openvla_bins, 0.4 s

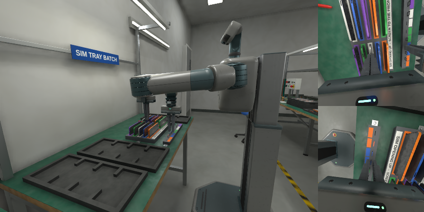R 84 162 969, 2 98 19, -93 -5 36, 14. L -88 89 1026, 2 98 18, 93 4 -36, 2. Base. Camera 1193, -2 -98 -19

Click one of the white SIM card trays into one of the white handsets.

129 132 129 128 128 128 27 129 136 130 128 128 128 0 128 128 128
